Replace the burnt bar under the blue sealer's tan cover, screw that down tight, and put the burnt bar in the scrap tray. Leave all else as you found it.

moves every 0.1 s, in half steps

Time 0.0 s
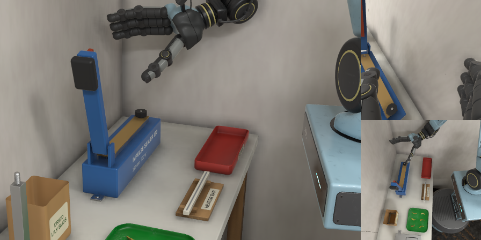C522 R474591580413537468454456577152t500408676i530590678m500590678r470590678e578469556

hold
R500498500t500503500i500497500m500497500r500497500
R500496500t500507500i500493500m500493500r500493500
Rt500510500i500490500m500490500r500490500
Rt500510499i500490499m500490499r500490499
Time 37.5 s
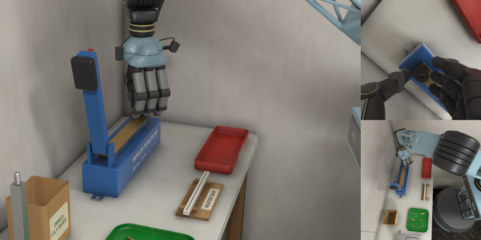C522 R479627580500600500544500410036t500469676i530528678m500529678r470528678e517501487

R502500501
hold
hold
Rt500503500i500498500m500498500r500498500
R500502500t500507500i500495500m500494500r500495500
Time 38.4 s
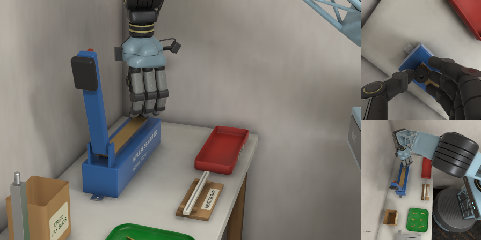C522 R479627580500600500543500410026t500476677i530521678m500526679r470521678e516502486

Rt500505498i500499500m500496499r500499500
R500500500500490500500t500509497i500498499m500492498r500498499
R501500498500458500500t500512496i500497499m500490498r500497499
R501498498499424502500
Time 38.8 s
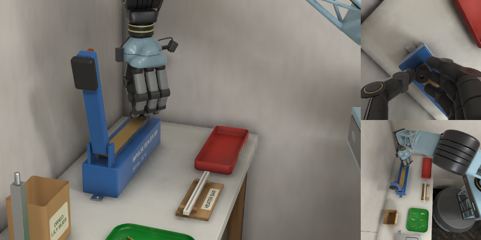C522 R479627580501600500560500420024t500478676i530518677m500525678r470518677e517501488

R501498498499406502500t500511496i500497499m500490498
R501500498500402500500e525470530
R501500496500402500500
R501500496500402500500
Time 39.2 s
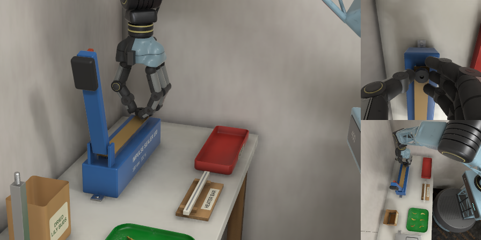C522 R478627580500600500597500478024t500478676i530516676m500525679r470517677e523494494

R503500497498400499500
R503500497498398499500m500491497
R503500497500398500500
R505500497500398500500
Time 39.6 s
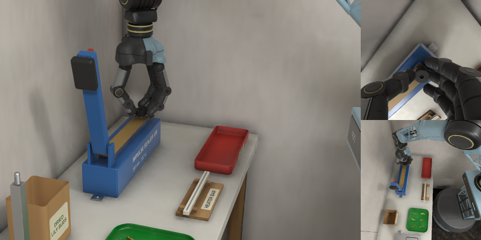C522 R478627580500600501588500548024t500478676i530516676m500525679r470517677e529488502

R505500497498398499500
R506500500498396499500
R506500500498396501500
R506500500499398502500
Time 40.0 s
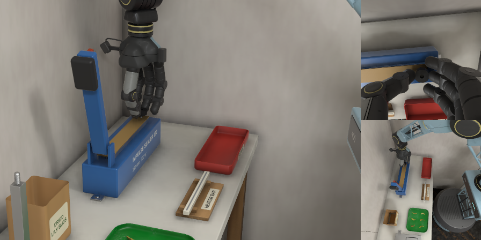C522 R478627579500600500532500595024t500478676i530516676m500525678r470517677e535484511

R506500500500398500500
R506500502500396500500
R505500504498396499500
R507500504498398499500
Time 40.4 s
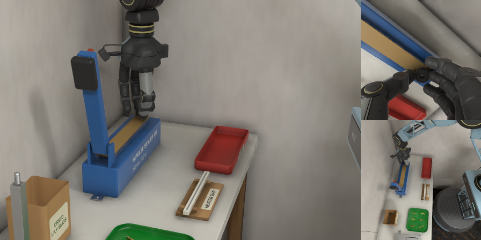C522 R479627579500600500460500592024t500478676i530516676m500525678r470517677e541481519

R505500504498398499500
R505500505500398500500
R505500505500396500500
R503500505498396499500
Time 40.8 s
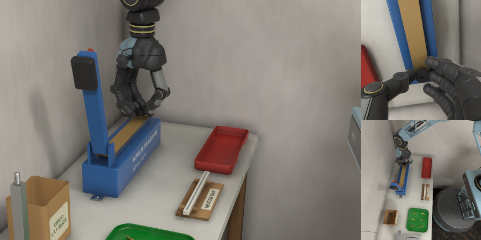C522 R479627579500600500408500540024t500478676i530516676m500526678r470517677e546479527

R502500507498398499500e519498536
R502500507500398500500m500488497r500499500
R501500504500398500500
R500500506498396499500
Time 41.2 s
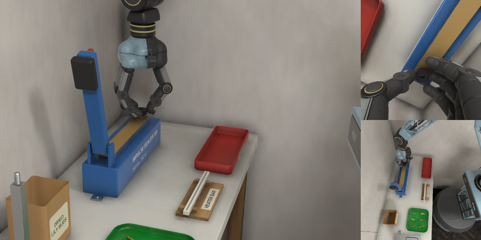C522 R480627580500600500405500469024t500479675i530516676m500526679r470516677e550479534

R498500506498396499500
R499500504499398502500
R497500503499398502500
R497500503500396500500
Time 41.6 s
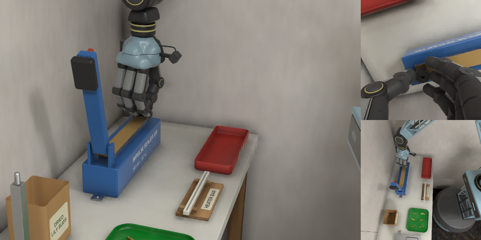C522 R480627581500600500451500413024t500479675i530516676m500526679r470516677e555479542

R498500501500396500500
R498498499500398500500
R498498499500400500500
R498498499500398500500
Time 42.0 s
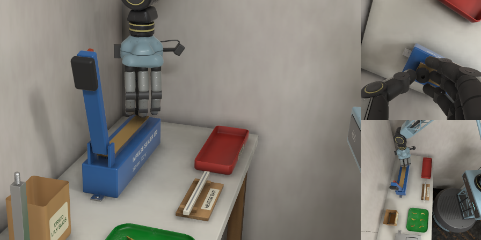C522 R479626581500600501523500403024t500480675i530516676m500527679r470516677e560481550

R498498499498398501500
R499498498498398501500
R501498498500398500500
R501498498500414500500
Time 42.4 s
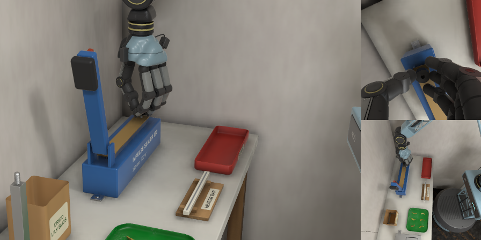C522 R479626581500600501583500444024t500479675i530516676m500526679r470516677e565483558

R501500498500452500500
hold
Rt500508498i500499500m500486496
hold
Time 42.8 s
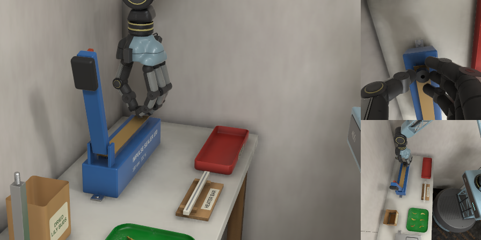C522 R479626581500600501589500455024t500479675i530515676m500526679r470516677e566484561

R502498501
R500494500
R500490500
R500488500
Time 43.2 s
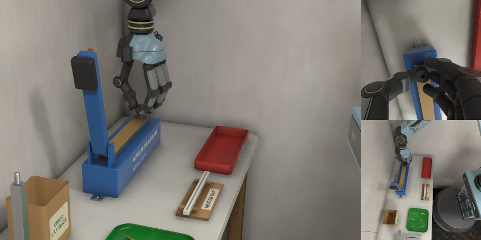C522 R479625581500600500589500454024t500479676i530515676m500526679r470516677e566484560

R500486500t500510497i500499500r500499500
R500486500
R500490500
hold
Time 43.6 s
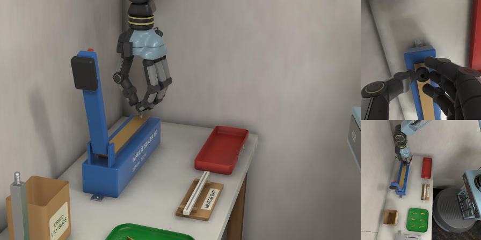C522 R479622581500600500589500454023t500479676i530514676m500526679r470515677e567483560

R501498498
hold
hold
R511492505500506500500m500485496
R524484511500512500500
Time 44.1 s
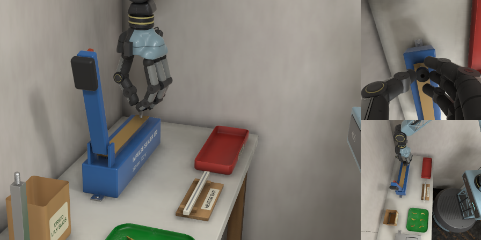C522 R479622581500600500588500453023t500480676i530514676m500526679r470515677e568482559

R539484515500522500500
R549492517500530500500
R550502516498534499500
R548504513498536499500
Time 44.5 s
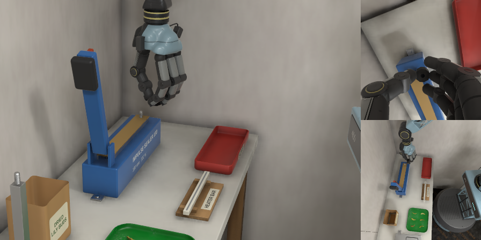C522 R489620584500600500578500437023t500480676i530514676m500526679r470515677e574478556

R541508509500536500500
R535510508500536500500
R531518502501534498500
R526524503501534498500
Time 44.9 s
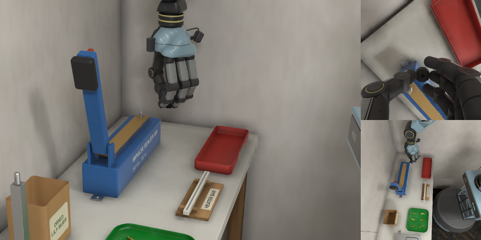C522 R496622586500600500559500419023t500480676i530514676m500526679r470515677e576476554

R519530497501536498500
R514538495500536500500
R507556489500534500500
R503570488500532500500
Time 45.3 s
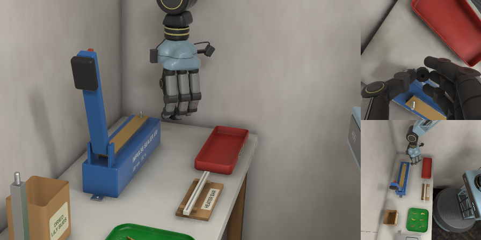C522 R500631585500600500536500407023t500480676i530514676m500526679r470515677e572477554

R499572489500522500500
R498564493500512500500i500499500m500484495r500499500
R499546498
R501530498502502501500
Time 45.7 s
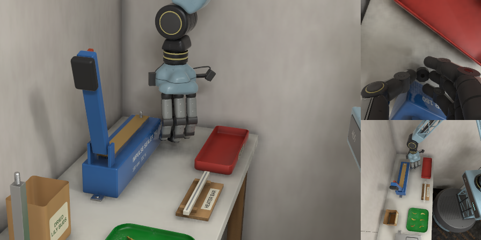C522 R499644583500600499525499403023t500480676i530514676m500526679r470514677e564483558

R501520498
R501516498
R500510500
hold
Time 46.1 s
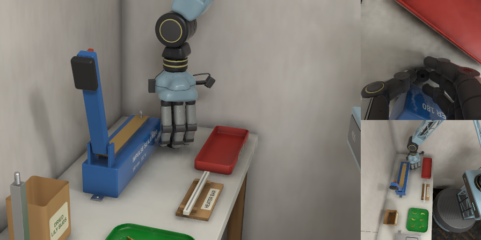C522 R499648583500600500525500403023t500480676i530513676m500526679r470514677e562485558

hold
Rt500505499m500492498
R500500500500498500500t500501500m500499500
Rt500499500i500501500m500501500r500501500
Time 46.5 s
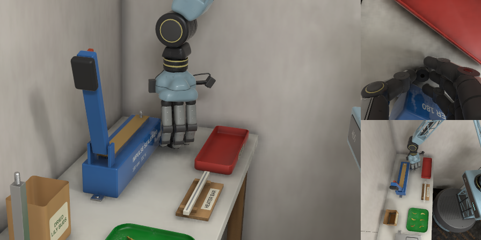C522 R499648583500600500525500403024t500479676i530513676m500526679r470514677e562485558

R500502500500500500500
Rt500499499i500502500m500501499r500502500
R500500500t500499500i500502500m500501500r500502500
Rt500494499i500506500m500504499r500506500
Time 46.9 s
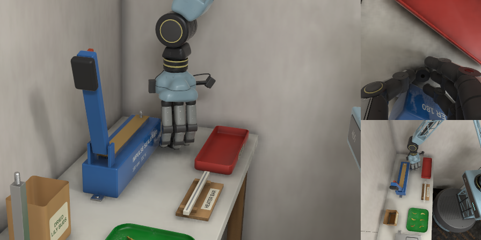C522 R499648583500600500525500403028t500477676i530515676m500529679r470516677e562485558

R500496500t500490500i500511501m500507499r500511501
R500484500t500490500i500513502r500513501
R500466500i500511501m500503499r500510501
R498446499t500497500m500499500
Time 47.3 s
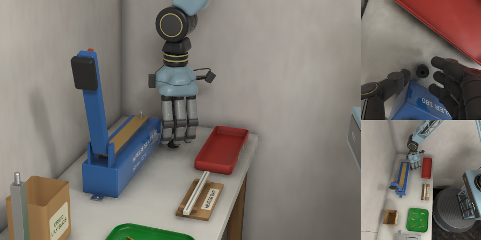C522 R499643583500600500525500403043t500468676i530528678m500534678r470529678e564483557

R496432499i500503500m500497500
R492418492m500497500
R488408484m500497500e533458453
R475408468r500501500
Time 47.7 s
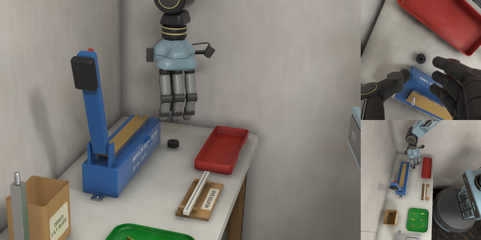C522 R497625581500600500525501403040t500467676i530530678m500531678r470530678e571475550

R464418457m500499500
R455446446
R454476442
R463506455
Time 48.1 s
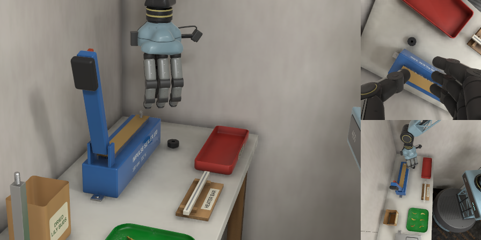C522 R488616570500600500525500403040t500467676i530530678m500531678r470530678e571471541

R478522473
R492520490
hold
hold
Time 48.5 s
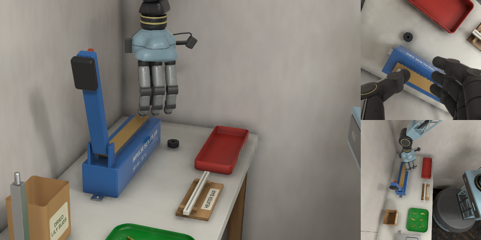C522 R486619567500600500525500403040t500467676i530530678m500531678r470530678e568472542

hold
Ri500501501r500501501
Rt500491503i500515504m500509503r500514504
Rt500472506i500544503m500528505r500543503
Rt500453504i500568494m500546503r500567494
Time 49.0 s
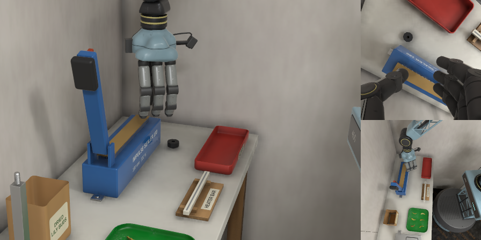C522 R486619567500600500525500403058t500459679i530546682m500540681r470546682e568472542

Rt500450498i500569483m500549497r500569482
Ri500547481m500535495r500548481
Rt500479494r500524486
Ri500515489m500506498r500513491
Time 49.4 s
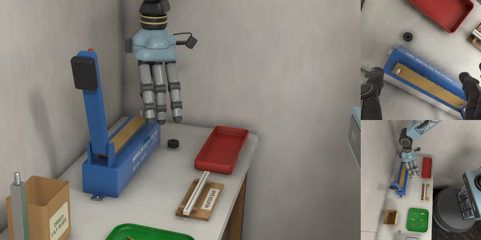C522 R486619567500600500525500403152t500412678i530614665m500589679r470614665e568472542

Rr500510492
R500500500500504500500t500499499i500508494m500499500r500508494
R498496499501524504500t500504499m500495500
R496494499504546509500t500507500m500492500
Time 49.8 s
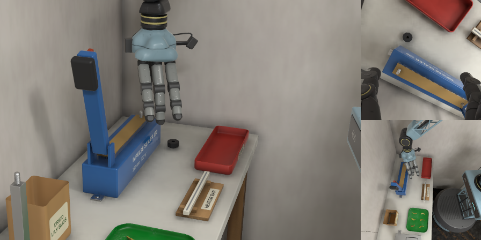C522 R486619567499600500519500402152t500410677i530625657m500588679r470625657e568472541

R498492499504568516500t500509499m500490499
R499494498505580520500t500510499m500490499
R496496499501588525500t500509499m500490499
R495496496499590527500t500508500m500490500
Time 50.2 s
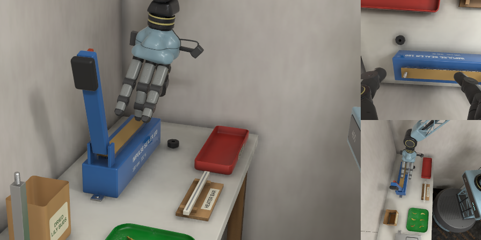C522 R485618567487599507464501407130t500422676i530625657m500575678r470625657e570468532

R498496499497590528500t500506500m500489500
R497498497492592531500t500506500m500489500
R497498497487596532500t500507500m500489500
R496498499481600532500t500508500m500489500
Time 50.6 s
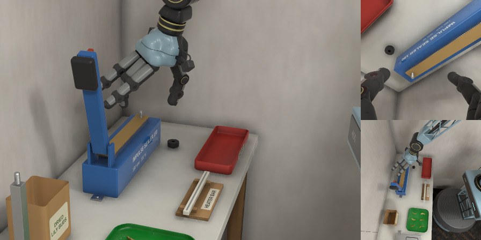C522 R484617567473595515415483450110t500429676i530625657m500562678r470625657e570465522

R494498498475604532500t500508500m500488500
R494498498469604531500t500509500m500488500
R494500498465604528500t500509499m500488495
R492500498464604525500t500509500m500488490
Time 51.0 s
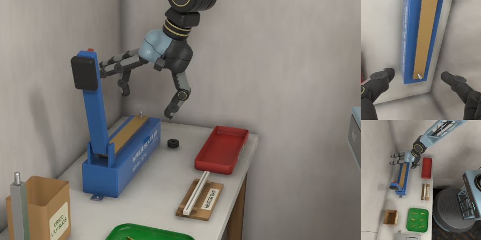C522 R482617567464592519412460527086t500438676i530625657m500548677r470625657e569464516

R492500498461602522500t500509500m500489486
R492498498461602522500t500509500m500490487
R492498500459602520500t500509499m500490492
R490498497460602518500t500510495m500491496
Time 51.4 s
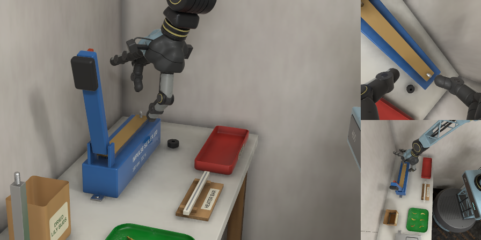C522 R481617567464591519464467588062t500447676i530625657m500533661r470625657e565464510

R490498499460598516500t500511490m500498499
R492500500464588511500t500511485m500497499
R494500500469578506500t500511486
R492498500472574505500t500510491
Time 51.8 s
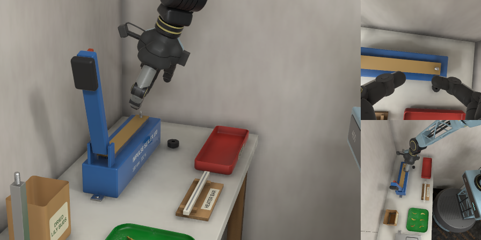C522 R479616566467593517529493595043t500462662i530625657m500528660r470625657e558467501

R494500500472572503500t500508496
R494500500473572499500t500500503m500496499
R494500500474574497500t500504502i500497503m500484493r500497503
R492498500474574495500t500496500i500499500m500500501r500499500
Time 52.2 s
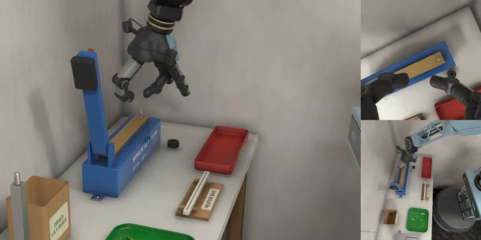C522 R478616566475596513574510567032t500467660i530624657m500523658r470624657e549472492

R493498502475574491500t500501498i500500499m500504502r500500499
R491500502478574490500t500504498i500502498m500507503r500502498
R490502499481574487500t500504499m500504501
R491500502481576485500e432560461
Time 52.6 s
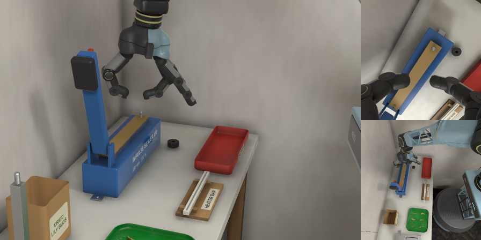C522 R477616566487599507598512517032t500470658i530625656m500526660r470625656e537480483

R493500502484570483500
R494500500488558484500
R496500501493538488500
R498502501497518495500
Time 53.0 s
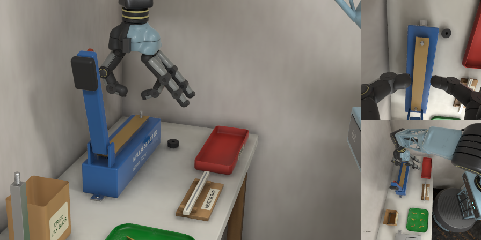C522 R476616566500600500597500474032t500471658i530625657m500527660r470625657e527491478

R499500502498504499500
hold
R500500500
R497506487501498498500
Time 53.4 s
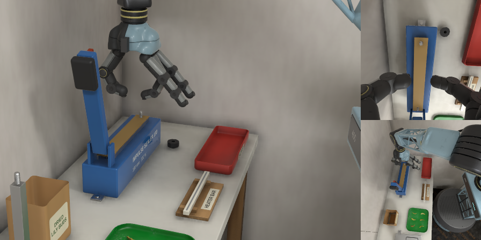C522 R475616566500600500596500473032t500471658i530625657m500527660r470625657e526491478

R491514471500500494500
R486530453497500489500
R482548443495500486500
R484554452497500489500
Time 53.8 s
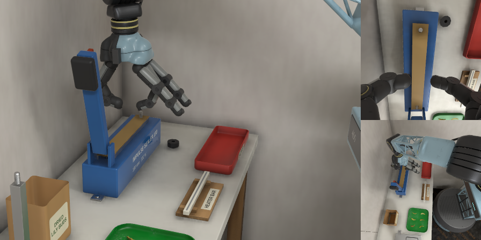C522 R473622558507600498596493473032t500471658i530625657m500527660r470625657e523496474

R490552468498500493500
R497540487
R501530498
R500522500
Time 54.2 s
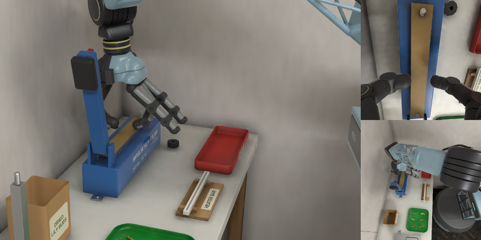C522 R472631553510599497596490473032t500471658i530625657m500527660r470625657e518501473

R500522500
R500516500
hold
R500500500
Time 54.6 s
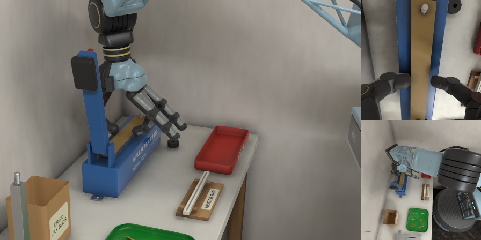C522 R472634553510599497596490473032t500471658i530625657m500527660r470625657e517503473

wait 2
Rt500504500m500496500
Rt500505500m500495500
Rm500495500
Rt500498500m500495500
Rt500500499i500499501m500497498r500499501
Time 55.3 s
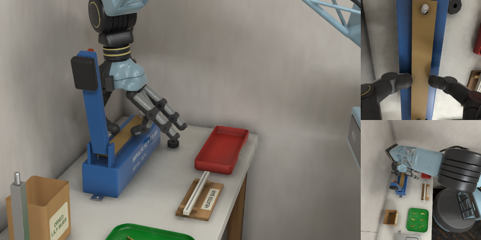C522 R472634553510599497596490473026t500473658i530625657m500523661r470625657e517503473

Rt500503498i500494505m500493496r500494505
Rt500507497i500493506m500490495r500493506
Ri500493506m500490495r500493506
Rt500508497i500492506m500489495r500492506
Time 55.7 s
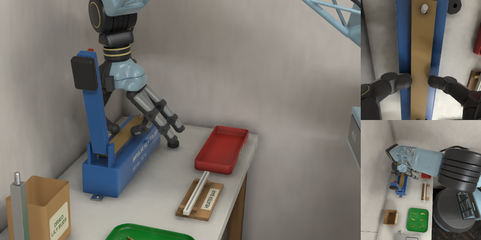C522 R472634553510599497596490473026t500473658i530618663m500522660r470618663e517503473

Ri500492506m500488495r500492506
Ri500492506r500492506
Rt500508497i500492505r500492505
Ri500492505r500492505
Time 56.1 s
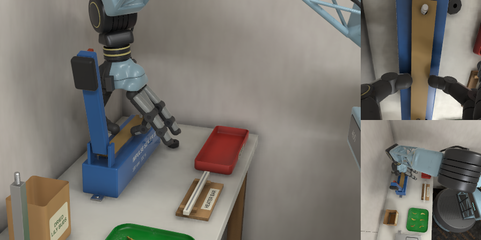C522 R472634553510599497596490473026t500473658i530608670m500523660r470608670e517503473

R500494500i500493504r500492505
R500482500i500492504r500492504
R500472500
R500466500i500494503m500488494r500496502e511490491
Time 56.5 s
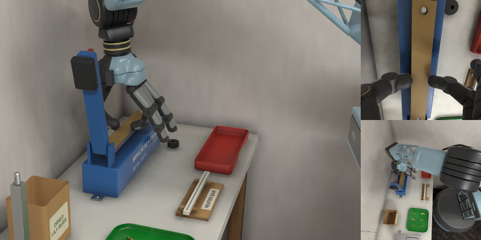C522 R472630553510599497596490473026t500473658i530599674m500522661r470599674e519501473

R500472500i500495502r500496502
R500484500
hold
hold
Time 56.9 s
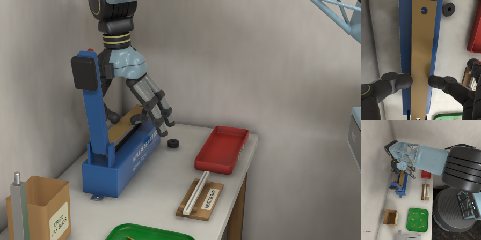C522 R472627553510599497596490473026t500473658i530595676m500522660r470596676e520500472

R500498500
R502484499
R509468498
R532458488
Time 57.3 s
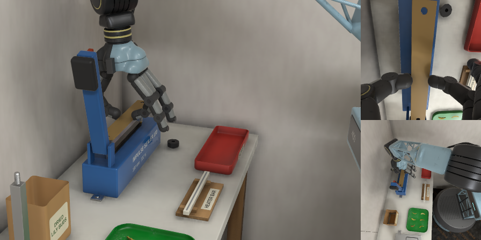C522 R473623553510600497596490473026t500473658i530595676m500522660r470596676e521498471

R559460475
R577472453
R583488438
R577510422
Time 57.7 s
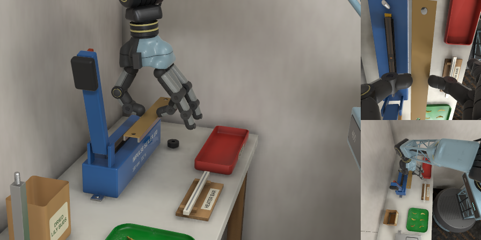C522 R489619543509600497596491473026t500473658i530595676m500523660r470596676e534487465

R563528413
R542550414
R525566422
R513582437
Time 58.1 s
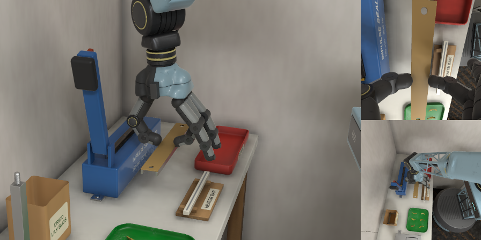C522 R496630525509600497596490473026t500473658i530595676m500522660r470596676e540485456

R504584455501500498500e463542475
R500572477
R498554491
R500538500
